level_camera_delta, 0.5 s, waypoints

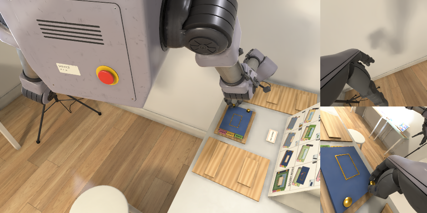R 307 837 785, 1 100 0, -100 1 -4, 8, tips 15 35 124, 21 58 125, 5 58 125, -12 42 56, -28 40 51. L -374 726 1043, 0 100 0, -29 0 -96, 96, tips 15 12 123, 26 -105 124, 5 -106 125, -16 -106 122, -40 -102 103. Base. Camera 1619, -4 73 69, 100 5 0

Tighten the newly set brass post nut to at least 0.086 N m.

R498501498501618501492t502513495i499494498m500493497r500501499l500500500 L500500499t500500500i500500500m500500500 B500500500
